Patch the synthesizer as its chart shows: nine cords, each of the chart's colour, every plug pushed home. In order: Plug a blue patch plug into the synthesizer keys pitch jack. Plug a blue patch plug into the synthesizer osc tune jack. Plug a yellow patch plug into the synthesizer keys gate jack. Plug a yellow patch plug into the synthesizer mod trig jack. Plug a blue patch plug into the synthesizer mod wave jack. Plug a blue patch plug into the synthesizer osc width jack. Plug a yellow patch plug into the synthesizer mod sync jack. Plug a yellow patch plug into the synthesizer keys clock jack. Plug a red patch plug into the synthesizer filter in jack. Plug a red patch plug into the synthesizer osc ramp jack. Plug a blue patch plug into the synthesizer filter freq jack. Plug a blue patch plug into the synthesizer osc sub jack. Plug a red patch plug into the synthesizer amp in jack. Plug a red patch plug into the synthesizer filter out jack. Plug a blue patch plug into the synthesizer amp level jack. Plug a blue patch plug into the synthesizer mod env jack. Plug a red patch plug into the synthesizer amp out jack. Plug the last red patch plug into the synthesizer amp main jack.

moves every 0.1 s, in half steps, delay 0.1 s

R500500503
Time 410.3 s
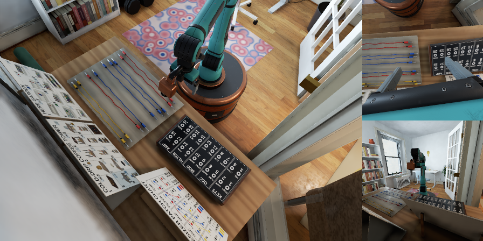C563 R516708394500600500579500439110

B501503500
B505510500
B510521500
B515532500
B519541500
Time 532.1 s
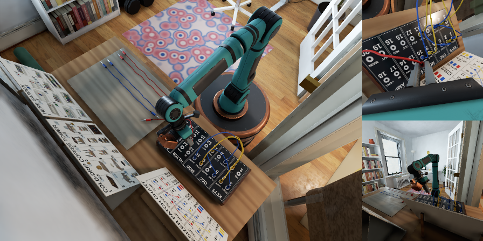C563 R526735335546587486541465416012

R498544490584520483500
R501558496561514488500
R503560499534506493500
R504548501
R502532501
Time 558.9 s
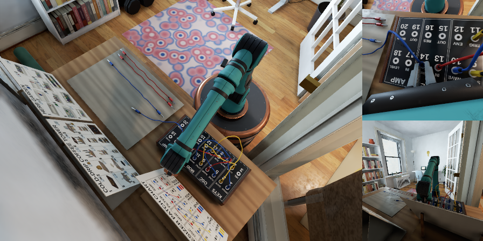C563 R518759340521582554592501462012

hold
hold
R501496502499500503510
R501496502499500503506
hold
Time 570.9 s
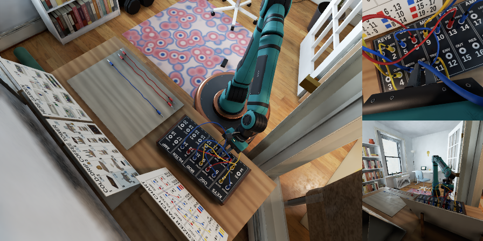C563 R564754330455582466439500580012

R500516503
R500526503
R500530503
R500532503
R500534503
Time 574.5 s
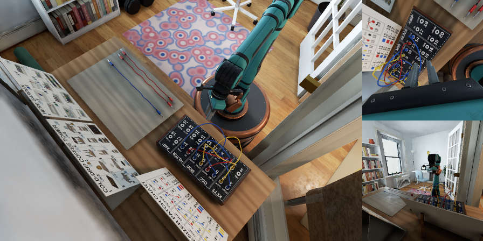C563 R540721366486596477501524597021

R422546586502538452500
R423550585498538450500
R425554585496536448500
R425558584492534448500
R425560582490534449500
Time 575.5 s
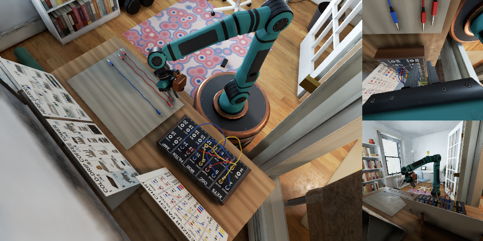C563 R508745401543578455562511578021

R465586545484518459500
R477572531489514467500
R485552520493510476500
R494530511496504487500
hold
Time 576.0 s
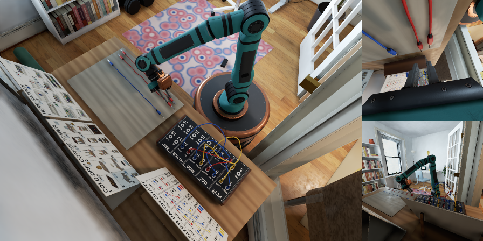C563 R501762409556558441572500569021

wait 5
R503498500
hold
hold
R503514497501502501500
R504530496
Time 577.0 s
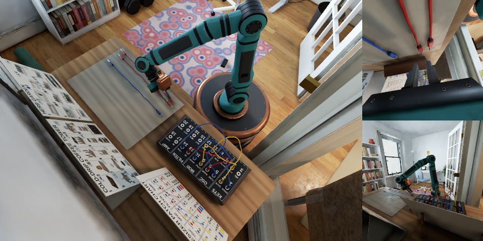C563 R501763409556558441572500569021

R504546496503504500500
R503552497
R504544498501502501500
R503530500
hold
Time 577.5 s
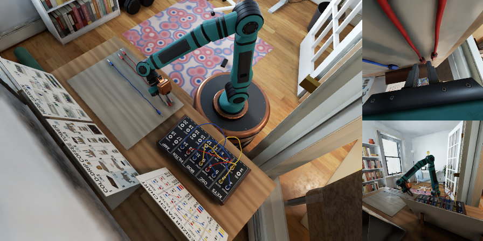C563 R501773409555559440574500568021

R501504501
R503500500500500500479
hold
hold
hold
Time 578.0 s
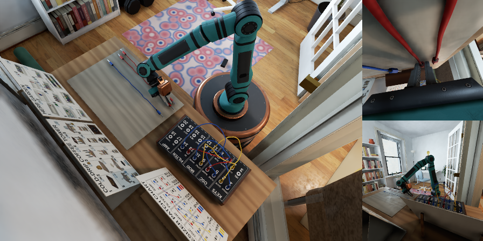C563 R501774409555558440574500568012

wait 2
R503492500
R503478500
R503448497502500504500
R504418493502498507500
R506388484504498517500
R507370474508496521500
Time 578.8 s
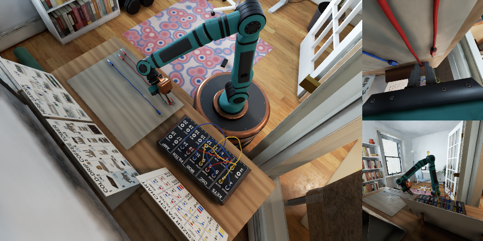C563 R501767408554560441574501568012

R514364458521498519500
R522372441536502509500
R534392421557510499500
R540414406573520492500
R543438399583528492500
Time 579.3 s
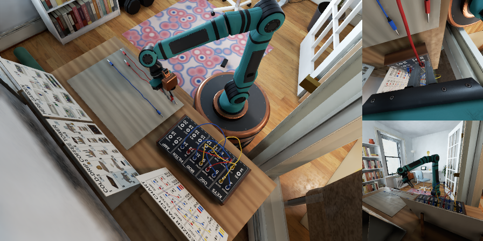C563 R506737396547579460575488566012

R543456398586536496500
R541468396585542505500
R536476393584546515500
R524484388580550527500
R509496381575554535500
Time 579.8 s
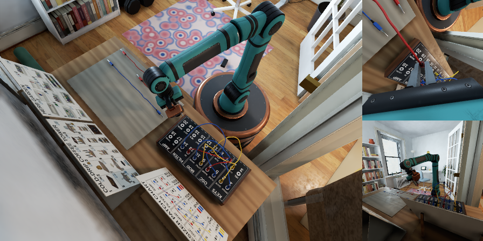C563 R514729372540592506589460521012

R493514381569554539500
R479534387563554542500
R478556418553546535500
R486572452542536528500
R495574483528522517500
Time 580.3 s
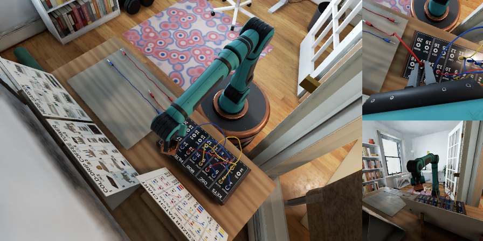C563 R511736348523589541595490469012

R499566496516512509500
R501548502
R501532502
R501516502
hold
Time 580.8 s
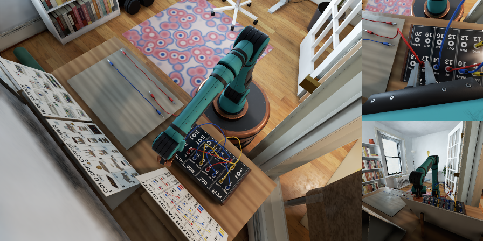C563 R511748347521585548592499461012

hold
hold
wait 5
R502502504506500498500
R502506504510500498500
R502514504510500498500
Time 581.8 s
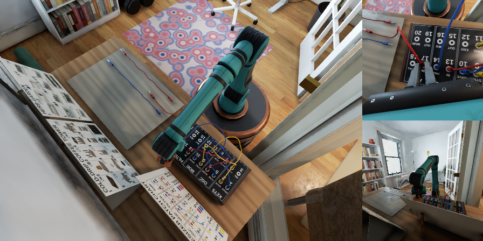C563 R511749347522585549592499461012

R502518504508500499500
R502518504
R501516502
hold
hold
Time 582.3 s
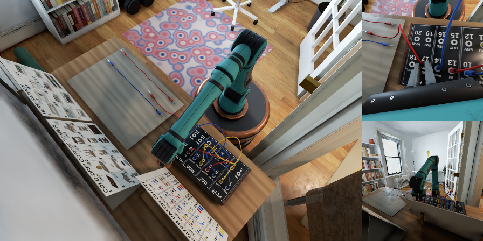C563 R511753348522582553592500461012

hold
R501508502
R501518502
R501526502
R500530500
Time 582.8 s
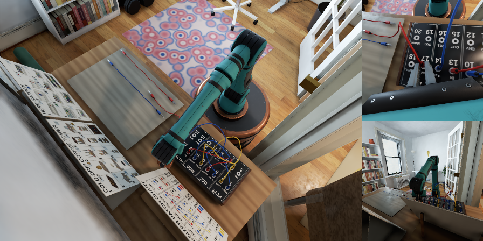C563 R511756348522582553592500461012

R501532502
R501534502
R502526504
R502516504
R502514504
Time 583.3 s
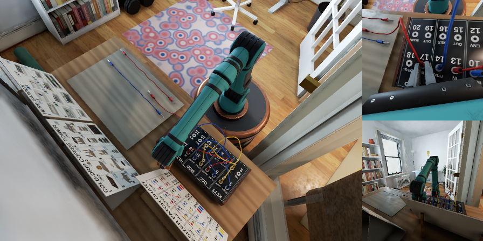C563 R510759347523581554592500461012

R502510504
R502504504
R502496504
R502494504
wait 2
R501494502500500500510
R501494502500500500506
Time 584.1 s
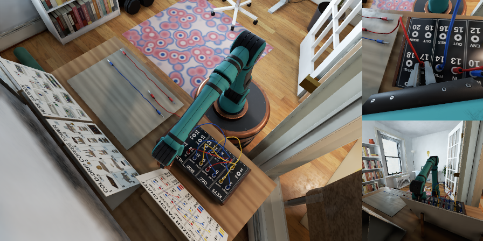C563 R511759348522582553592500461022

hold
R500490496
R497476488
R491452478500500504500
R488426470498502510500
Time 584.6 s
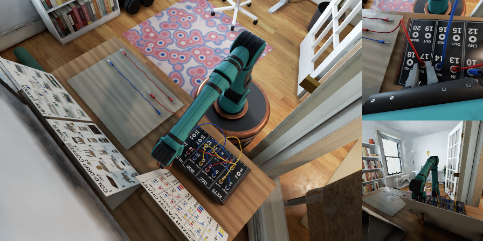C563 R510755346522582553592500461018

R489392474492510527503
R490368487486520545500
R483370521486536563500
R473396554490552574500
R463444587496564576500
